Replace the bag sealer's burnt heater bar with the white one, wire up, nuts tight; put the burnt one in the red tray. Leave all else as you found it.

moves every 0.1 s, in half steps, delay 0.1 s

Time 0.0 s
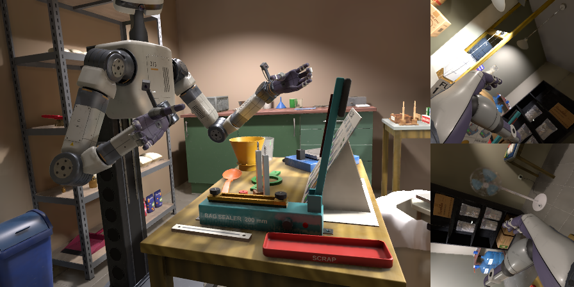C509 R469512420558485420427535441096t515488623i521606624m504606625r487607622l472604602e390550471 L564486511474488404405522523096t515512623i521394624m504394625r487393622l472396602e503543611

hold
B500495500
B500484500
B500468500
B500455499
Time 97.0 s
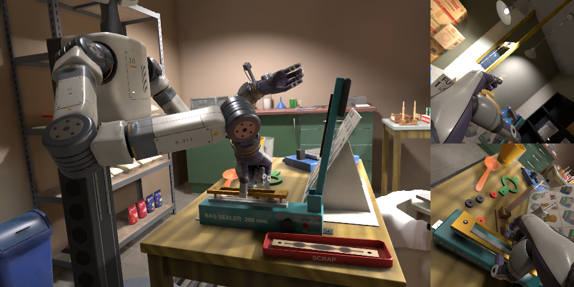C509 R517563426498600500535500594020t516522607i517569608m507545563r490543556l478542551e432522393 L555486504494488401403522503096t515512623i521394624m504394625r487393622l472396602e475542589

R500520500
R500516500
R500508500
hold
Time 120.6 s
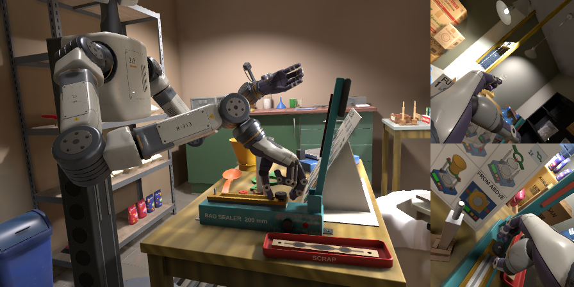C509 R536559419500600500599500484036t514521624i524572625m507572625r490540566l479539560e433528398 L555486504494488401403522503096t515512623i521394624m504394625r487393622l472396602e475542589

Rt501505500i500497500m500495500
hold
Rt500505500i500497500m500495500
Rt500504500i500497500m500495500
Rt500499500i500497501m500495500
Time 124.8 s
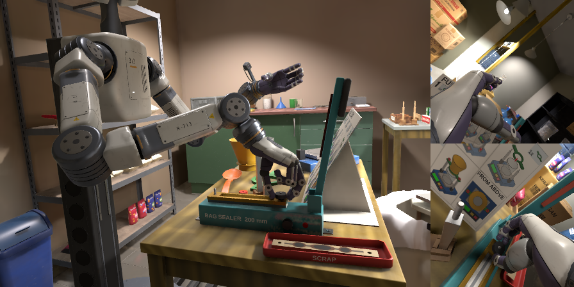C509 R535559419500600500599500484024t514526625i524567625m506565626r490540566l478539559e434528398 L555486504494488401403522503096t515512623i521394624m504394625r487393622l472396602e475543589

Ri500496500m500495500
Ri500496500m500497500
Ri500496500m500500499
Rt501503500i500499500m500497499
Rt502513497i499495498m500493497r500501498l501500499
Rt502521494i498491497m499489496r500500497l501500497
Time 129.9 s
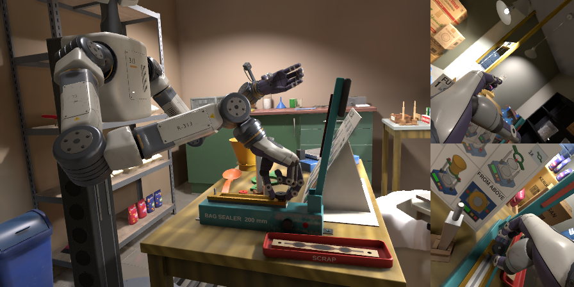C509 R536559419500600500599500484022t515525624i524562626m506560626r490540566l479539560e434527398 L555486504494488401403522503096t515512623i521394624m504394625r487393622l472396602e475542589

R497500500t503531489i497482493m499486492r500500497l501500497
R497500500500516500500t503532488i496482493m499485493l501500497
R497500500500546500500i496481493m499485493r500500497l501500497
R499500502500568500500r500500497
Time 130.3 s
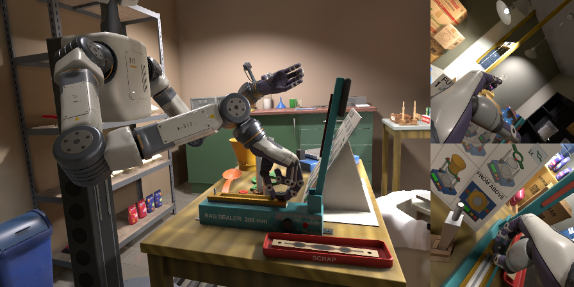C509 R536559419500600500597500476017t513528624i524561626m506559625r490540563l479539557e435529400 L555486504494488401403522503096t515512623i521394624m504394625r487393622l472396602e475542589

R500500500500578500500t507531488m499484492l500500498
R498500499499562502500t510531488r500500497l500500498e535518537
R498500499499532502500
Rt516531488i495485494m499482491r500501497l500501498
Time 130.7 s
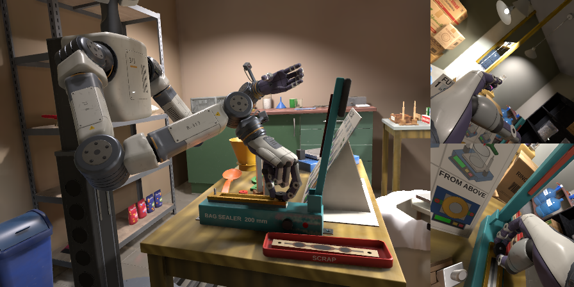C509 R536559419500600500577500436015t506529623i525557625m506561625r491540559l479539554e441533408 L555486504494488401403522503096t515512623i521394624m504394625r487393622l472396602e475542589

hold
Rt518531488r499501498
R497500498t514525492i497487495m502485493l500501499
Rt505510498i499494498m502496498r500500501l500501500
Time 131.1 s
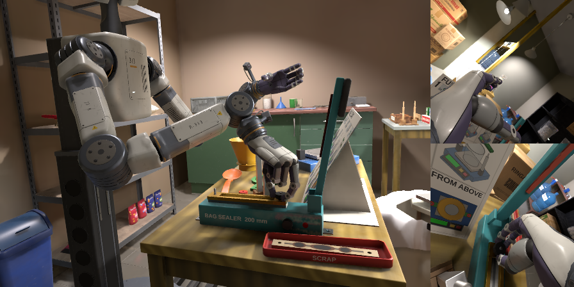C509 R536559419500600500576500435014t508529623i524559626m502558625r490541557l479540552e441534408 L555486504494488401403522503096t515512623i521394624m504394625r487393622l472396602e475542589

Rt499499500i500500499m501503501l500500501
R498500499500500500500t499497500i500502500m500504501l500499501
R498498499t499495500i499504500m499505500
R498494499t504490500i499513499m501512499r500500502l500500502
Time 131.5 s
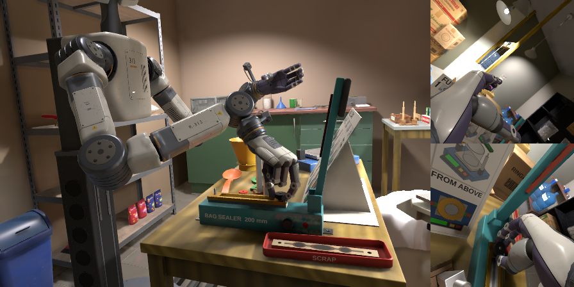C509 R536559419500600500576500435019t507527623i525561626m503562626r490541558l478541553e441533408 L555486504494488401403522503096t515512623i521394624m504394625r487393622l472396602e475542589

R500488500500502500500t506494501i500514499m502510500r500500504l500500502
R502474501t506498501i500509500m503506500r500499503l501498503
R502464501t504501501i500501500m502501500r500500502l501498503
R500470500t503502500r500500502l501499503
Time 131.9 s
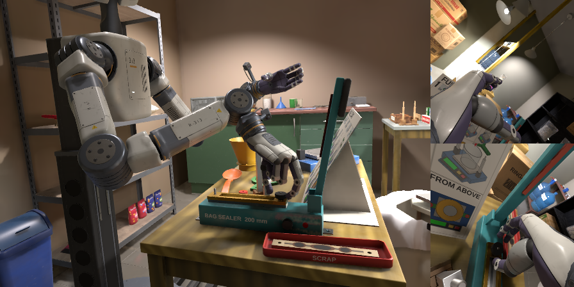C509 R536557419500600500576500435039t512520624i524574625m505573625r490541561l478540555e441533407 L555486504494488401403522503096t515512623i521394624m504394625r487393622l472396602e475542589

Ri500498500m501500500
Rr500500502
Rr499500502l500500501
R497500500l500500501
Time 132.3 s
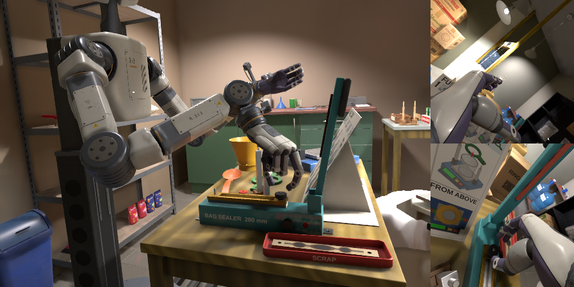C509 R536553419500600500576500435036t515522624i524572625m506572625r491541564l479539558e443532407 L555486504494488401403522503096t515512623i521394624m504394625r487393622l472396602e475542589

R479500509500498500500r500500502l500500501
R454498519500494500500
R427496529500490500500
R408494535500488500500
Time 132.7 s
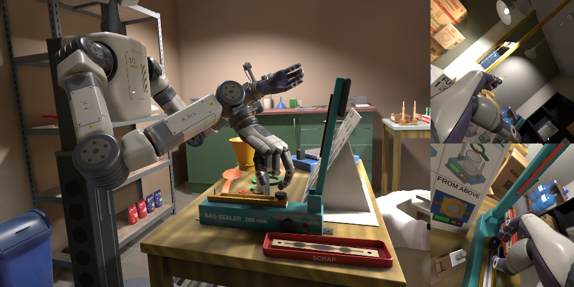C509 R529553421500600500577500437035t515522624i524572625m506572625r490541566l479538559e439533406 L555486504494488401403522503096t515512623i521394624m504394625r487393622l472396602e475542589

R398494540502488501500e427500472
R396494541500488503500e427494472
R398496545500486503500
R407498551500486503500
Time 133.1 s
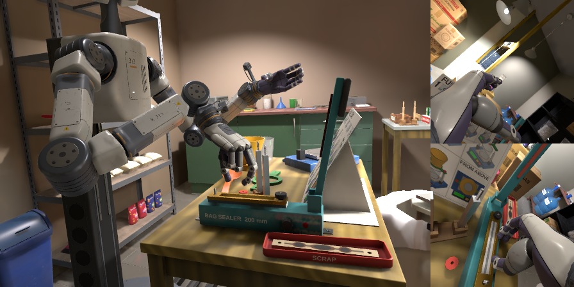C509 R508551429500600500583500444035t515522624i524572625m506572625r490541566l479538559e424533401 L555486504494488401403522503096t515512623i521394624m504394625r487393622l472396602e475543589

R421504562501488506500
R442512574500488507500
R476526581501486506500
R506538583502486501500
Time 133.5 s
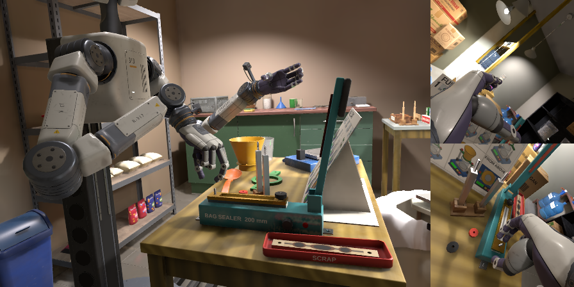C509 R493553443497600500588502452035t515522624i524572625m506572625r490541566l479538559e416535401 L555486504494488401403522503096t515512623i521394624m504394625r487393622l472396602e475542589

R525552575501486498500
R530562564501486496500
R524562542501488496500e500514517
R514556522501490496500
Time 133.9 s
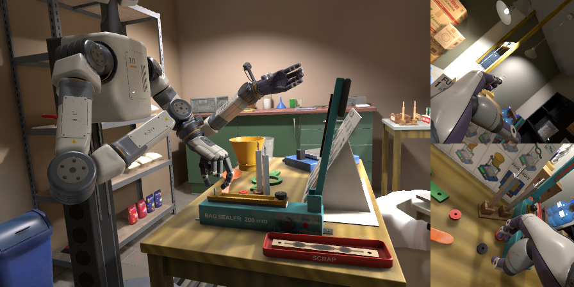C509 R498564458499600500592501461035t515522624i524572625m506572625r490541566l479538559e420542410 L555486504494488401403522503096t515512623i521394624m504394625r487393622l472396602e475542589

R505536506
hold
R502502501
hold
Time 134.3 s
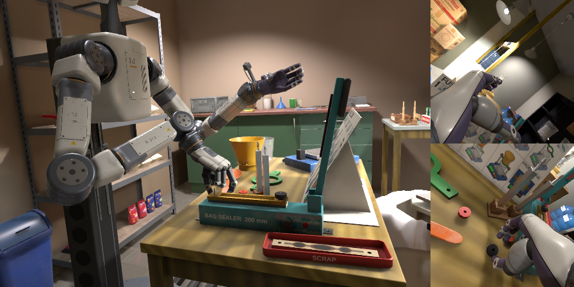C509 R499570459500600500593500464035t515522624i524572625m506572625r490541566l479538559e418542411 L555486504494488401403522503096t515512623i521394624m504394625r487393622l472396602e475542589

R500500500
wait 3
R500514500
R500526500
R498528499
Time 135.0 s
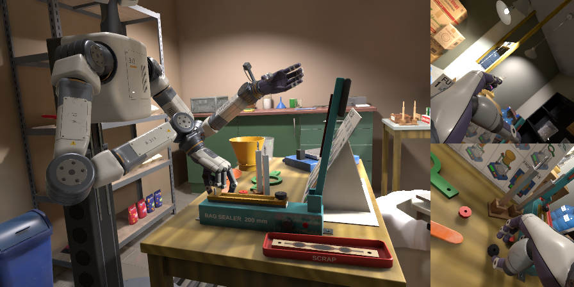C509 R499572459500600500593500464035t515522624i524572625m506572625r490541566l479538559e418543411 L555486504494488401403522503096t515512623i521394624m504394625r487393622l472396602e475542589

R500522500
R500518500
R500514500
R500508500
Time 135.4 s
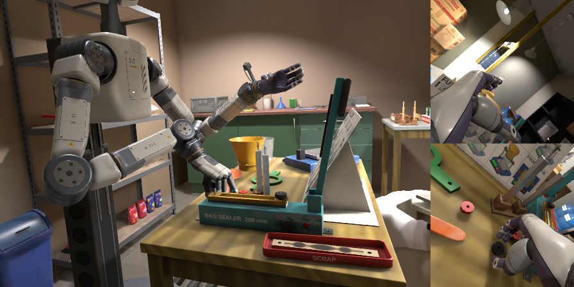C509 R499577459500600500593500464035t515522624i524572625m506572625r490541566l479538559e416543411 L555486504494488401403522503096t515512623i521394624m504394625r487393622l472396602e475542589

hold
hold
Rt500504500i500495500m500495500
hold
Ri500495500m500495500
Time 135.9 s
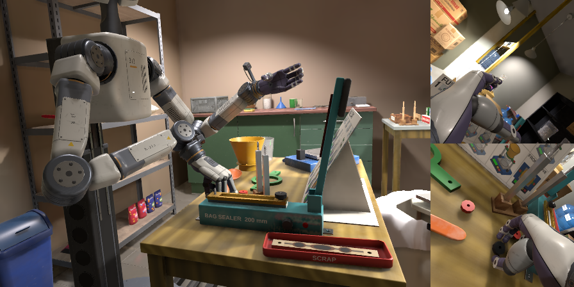C509 R499577459500600500593500464031t515524624i524569625m506570625r490541566l479538559e416543412 L555486504494488401403522503096t515512623i521394624m504394625r487393622l472396602e475542589

Rt500503500i500495500m500495500
Rt500503500i500495500m500495500
Rt500503500i500495500m500495500
Rt500499500i500499500m500495500
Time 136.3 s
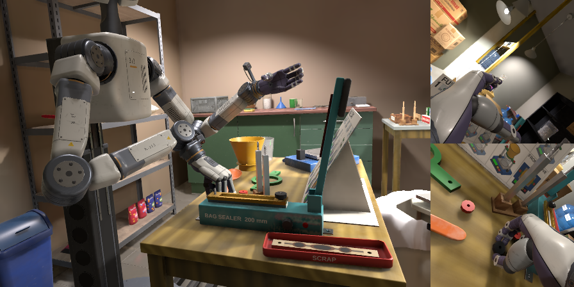C509 R499577459500600500593500464022t515527624i524563626m506563625r490541566l479538559e416543412 L555486504494488401403522503096t515512623i521394624m504394625r487393622l472396602e475542589

Rm500495500
Rt500503499i499498499m500499499
Rt501510498i499495499m500498498r500500499l500501499
Rt501513498i499494499m500497498r500500497l501500497
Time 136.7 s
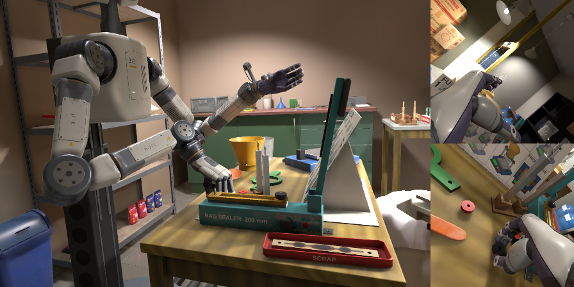C509 R499577459500600500593500464021t515526624i524562625m506561625r490541566l479539559e416543412 L555486504494488401403522503096t515512623i521394624m504394625r487393622l472396602e475542589

Rt501511498l501500497
Ri499494498r500500497l501501497
R500496500r500500497l501500497
R500490500m499495498l500500498
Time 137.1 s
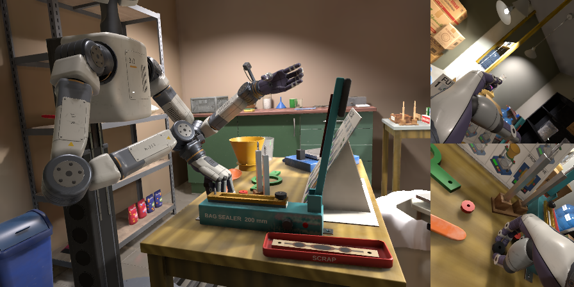C509 R499577459500600500593500464019t515528624i524562626m507561625r490541562l479539555e416543412 L555486504494488401403522503096t515512623i521394624m504394625r487393622l472396602e475542589

R500478500t501511497r500500497l500500498
R500470500500498500500i499493498l500501498
R500472497502490501500r499501497
R501478491499482502500l500501499
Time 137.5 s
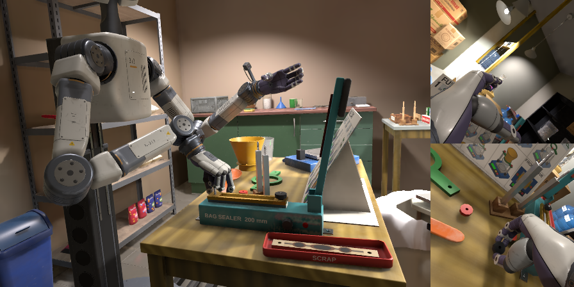C509 R499572459500600500594500465019t515528624i524562625m506561625r491541559l479540553e417543411 L555486504494488401403522503096t515512623i521394624m504394625r487393622l472396602e475542589

R499478487500474500500t501512497r500501498l500501499
R499476487500468500500l500501499e497458449
R499472484500464500500r500501499
R500470483500462500500i499492498l500501499
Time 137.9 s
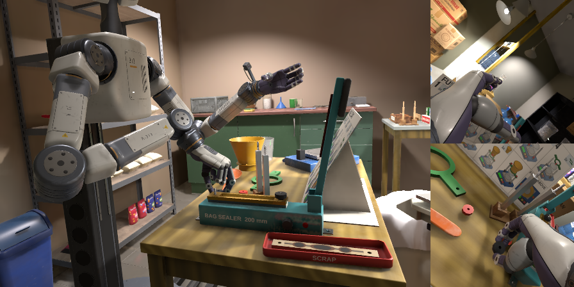C509 R499567456500600499599500488019t514528624i524562625m506561625r490542557l479541551e417534401 L555486504494488401403522503096t515512623i521394624m504394625r487393622l472396602e475542589

R499470484502460501500t502513497r499501499
R499472484502460501500
R499472484500462500500m500495498r500501499
R497474483500462500500
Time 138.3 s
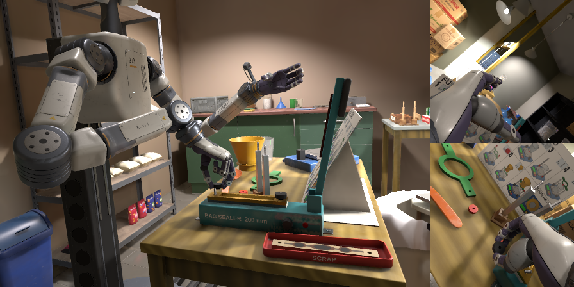C509 R499561453500600500599500516018t514528624i524562626m506561625r490543556l478542551e416523391 L555486504494488401403522503096t515512623i521394624m504394625r487393622l472396602e475542589

R496476482500462500500
R494478478502462501500
R489480477502462501500
R486482475501462498500
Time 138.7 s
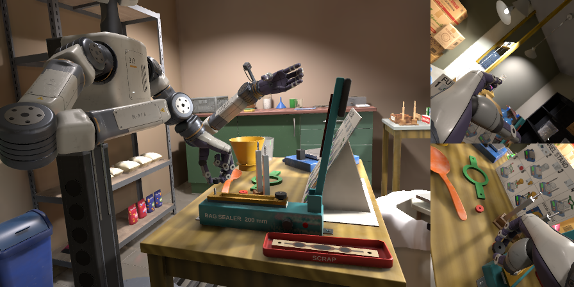C509 R498556449499600499592501539018t514528624i524562626m506561625r490543556l478542550e415514385 L555486504494488401403522503096t515512623i521394624m504394625r487393622l472396602e475542589

R486482475501462498500
R486482475500462500500
R488482476502462501500
R488484476502462501500
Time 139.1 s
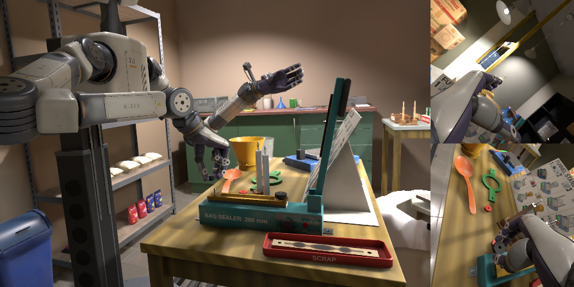C509 R494552444500600500575500566018t514528624i524562626m506561625r490543556l478542550e411500379 L555486504494488401403522503096t515512623i521394624m504394625r487393622l472396602e475542589

R488484476500462500500
R489486475500462500500
R498488476500462500500
R506494477500462500500i498491497
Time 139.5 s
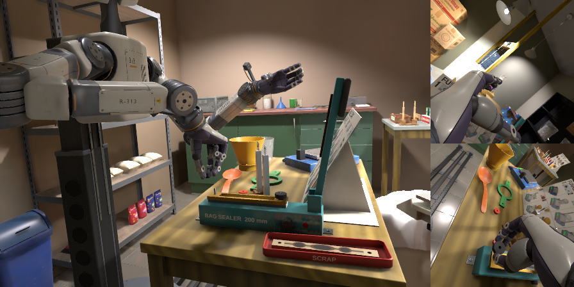C509 R493549438500600500555500584018t514528624i524562626m506561625r490543556l478542550e411496377 L555486504494488401403522503096t515512623i521394624m504394625r487393622l472396602e475542589

R514500481500462500500
R517504480499462502500
R519504484500468500500
R515502486500476500500
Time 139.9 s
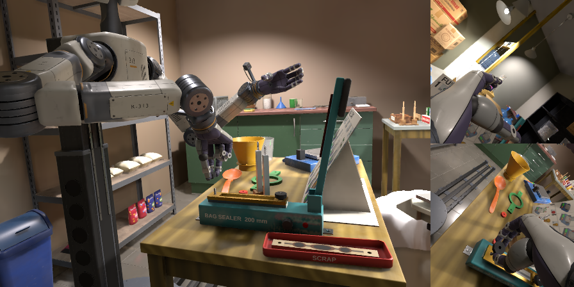C509 R495549435500600500534500594018t514528624i523562626m506561625r490543556l478542550e415500379 L555486504494488401403522503096t515512623i521394624m504394625r487393622l472396602e475542589

R507502493
R502500497499496502500
hold
R500500500500500500500
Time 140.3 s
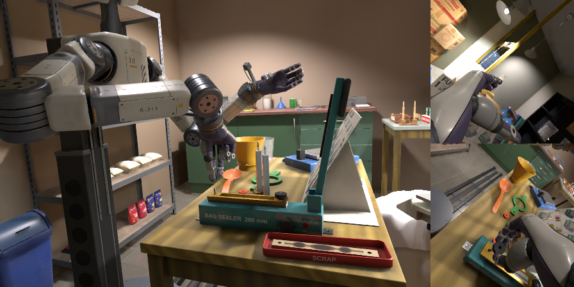C509 R497550434500600500526500597018t514528624i523562626m506561625r490543556l478542550e419502380 L555486504494488401403522503096t515512623i521394624m504394625r487393622l472396602e475542589

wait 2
R500512503
R502524504
R502526504
R502520501
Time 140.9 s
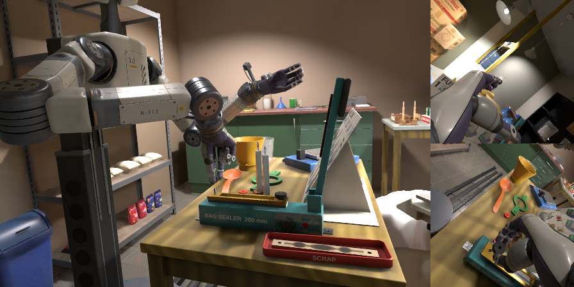C509 R497552434500600500526500597018t514528624i523562626m506561625r490543556l478542550e419504380 L555486504494488401403522503096t515512623i521394624m504394625r487393622l472396602e475542589

R500516500
R500514500t502514496m500496499
R500514500
R500514500
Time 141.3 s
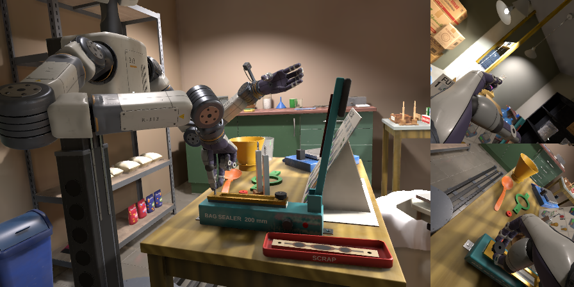C509 R497556434500600500526500597018t514528624i523562626m506561625r490543556l478542550e419505381 L555486504494488401403522503096t515512623i521394624m504394625r487393622l472396602e475542589

R500514500
R500512500500506500500
R500508500500540500500
R501504498498578499500
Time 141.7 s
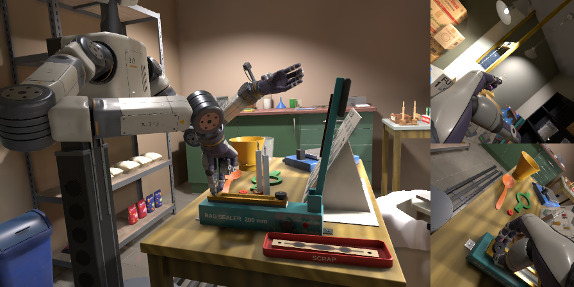C509 R497559434500600500527500596018t514528624i523562626m506561625r490543556l478542550e418506381 L555486504494488401403522503096t515512623i521394624m504394625r487393622l472396602e475542589

R501502498498594499500
R501500498501594498500e452492498
R503502500501594498500e456542517
R501502498500598500500e463578535
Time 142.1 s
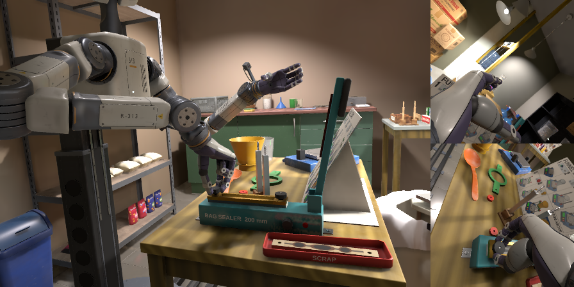C509 R497559434500600499577501564018t514528624i523562625m506560625r490543556l478542550e409501379 L555486504494488401403522503096t515512623i521394624m504394625r487393622l472396602e475542589

R502500497500584500500
R502500497500548497500
R501500498498516499500
hold
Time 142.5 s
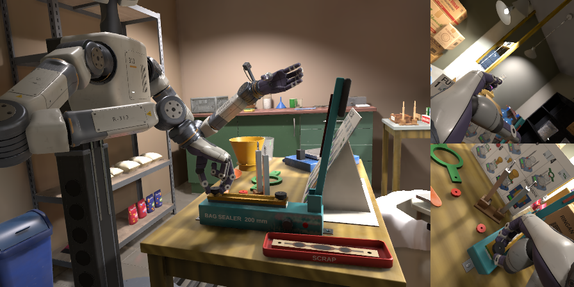C509 R497559434500600501599500515018t514527624i523561625m506560625r490543556l478542550e403513385 L555486504494488401403522503096t515512623i521394624m504394625r487393622l472396602e475542589

hold
R503500500500498500500t502508498i499496498m500498499
Rt500501500i500499500m500499500
R501500498500498500500t500498500i500502500m500502500
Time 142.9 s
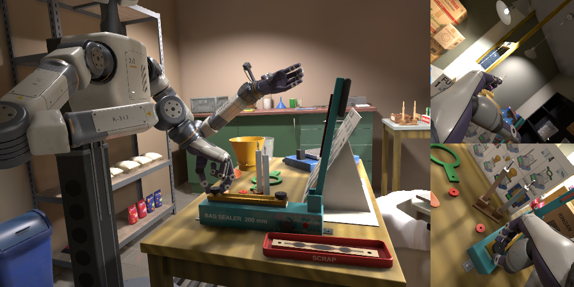C509 R497559434500600500599500514019t514527624i523561625m506560625r490543556l478542550e404513385 L555486504494488401403522503096t515512623i521394624m504394625r487393622l472396602e475542589

R500500500500496500500t500497500i500504500m500505500
Rt500493500i500510500m500512500r500499502l500499501
Ri500509500r500498504l500499503
R490500497500502500500t501498500r500499503l501498506
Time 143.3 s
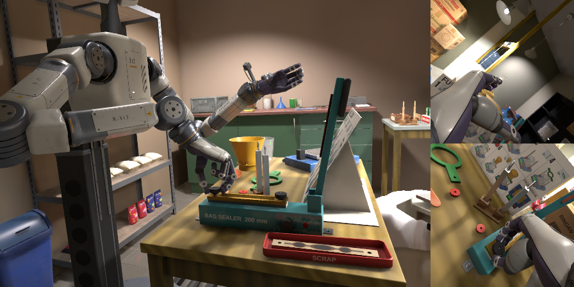C509 R498559434500600500599500516028t514523624i523566625m506566625r490543556l478542551e404513384 L555486504494488401403522503096t515512623i521394624m504394625r487393622l472396602e475542589

R481500496500504500500t501501500r500499506l500499504
R483500483
R491502469t500501500r500500504l500500502
R486502465t500501500r500500502
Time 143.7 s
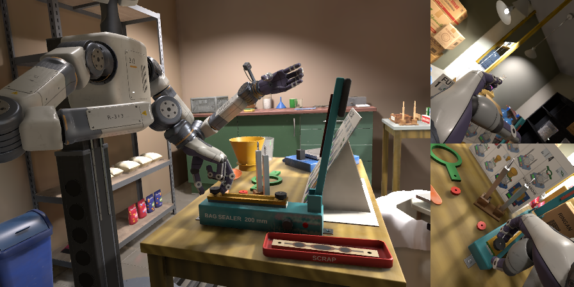C509 R495559432500600500599500514037t515521624i524573625m506572625r490541563l478540556e401509383 L555486504494488401403522503096t515512623i521394624m504394625r487393622l472396602e475542589

R474502474i500496500r500500502
R466500493l500500502
R463500510i500495500r500499501
R470500528i500494499l501500501
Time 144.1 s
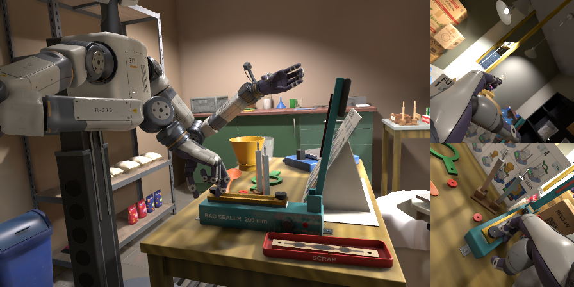C509 R491559427500600500599500514038t515521624i523576626m506572625r490541565l478540558e397499380 L555486504494488401403522503096t515512623i521394624m504394625r487393622l472396602e475542589

R482500542i501497500
R493500547i502502500l501499501
R502502546i502504501m501501500
R514504542i501504501m501507502
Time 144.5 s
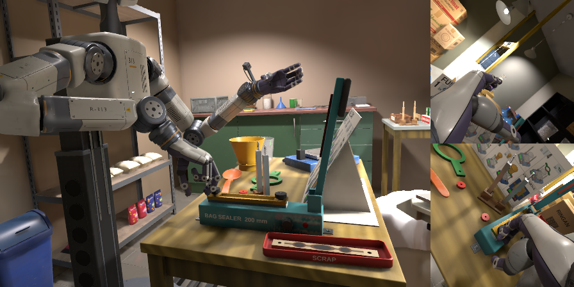C509 R486559432501600500599499513030t515521624i523567625m504566624r490540566l479540559e395501381 L555486504494488401403522503096t515512623i521394624m504394625r487393622l472396602e475542589

R528506530i500503500m502512504
R539506511m502515505
R541506490m502517505
R534506470m501517504
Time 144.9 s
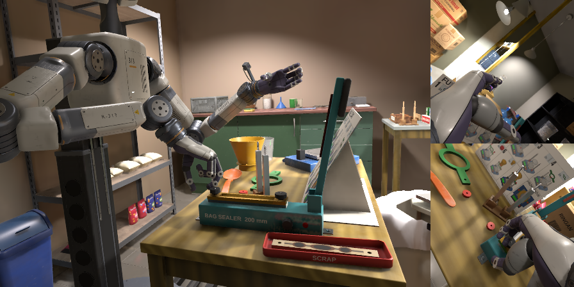C509 R490558439501600500599499514031t515522624i524572625m507564623r490540566l479539560e399512385 L555486504494487401403522503096t515512623i521394624m504394625r487393622l472396602e475542589

R519506457
R508500459m499499500
R498500462m498495499
R487500466i499498500m499493499
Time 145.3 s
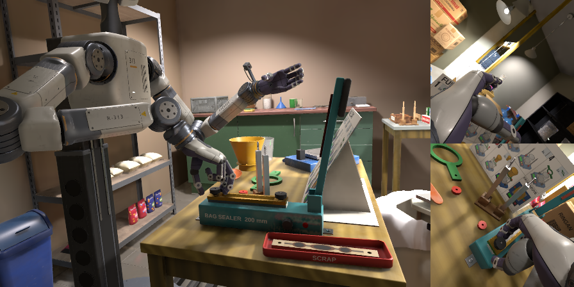C509 R495559432500600501599500514040t515522624i524574625m508580627r490540566l479539560e401510383 L555486504494488401403522503096t515512623i521394624m504394625r487393622l472396602e475542589

R474502474i499496500
R466500493i499495500m500497499
R463500510i500494499
R472500529i500494499
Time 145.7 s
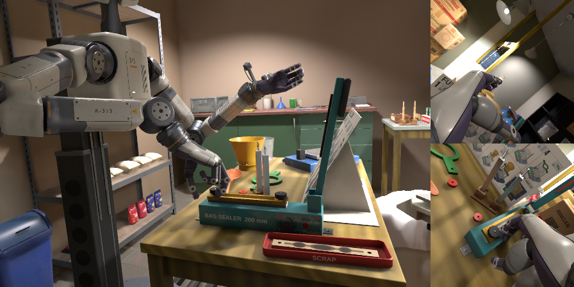C509 R491559426500600500599500514038t515521624i523575626m507573626r490540566l479539560e396499380 L555486504494488401403522503096t515512623i521394624m504394625r487393622l472396602e475542589

R481500543
R493500547i502502501
R502500546i502504501
R513502544i501504501m501507503
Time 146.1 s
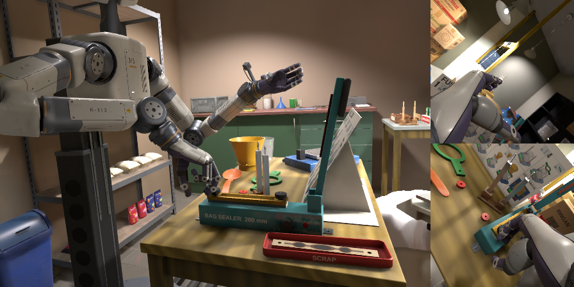C509 R486559432500600500599500513030t515521624i523567625m505566623r490540566l479539560e395502381 L555486504494488401403522503096t515512623i521394624m504394625r487393622l472396602e475542589

R528504533i500503500m502512504
R538506512m502514505
R540506489499500502500m501517505
R532504469m500515504
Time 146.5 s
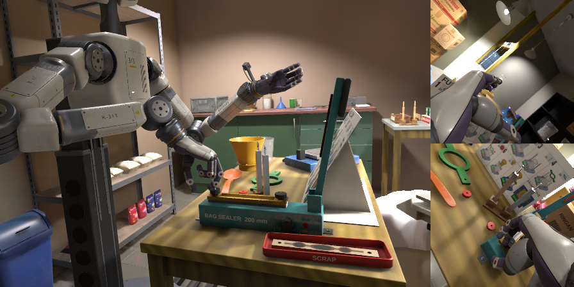C509 R490559439501600500599499514032t515522624i524572625m507566623r490540566l479539560e399512385 L555486504494487401403522503096t515512623i521394624m504394625r487393622l472396602e475542589

R521506461m499509502
R516502477m499501500
R516500494m499497500
R514498501m499493499
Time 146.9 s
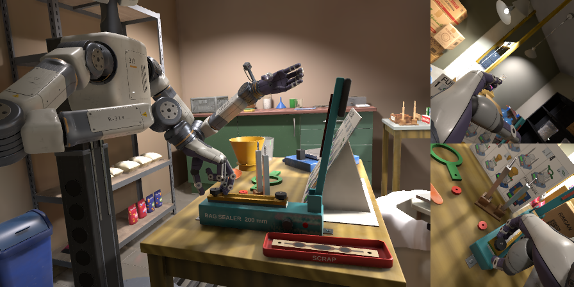C509 R496559433500600500599500514040t515521624i524572625m507580627r490540566l479539560e402513385 L555486504494488401403522503096t515512623i521394624m504394625r487393622l472396602e475542589

Rm500494498
Rm500496499
R499500502
R499500502500494500500m500499500
